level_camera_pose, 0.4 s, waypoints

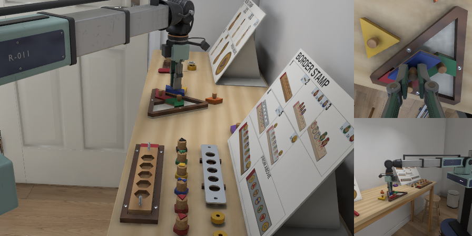R 18 439 1222, 0 100 -1, 38 -1 -93, 13. Base. Camera 502, 2 42 91, 100 -5 0
R504610555500600499538499407013 B500500500

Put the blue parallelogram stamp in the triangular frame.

R504610556500600500538500407000
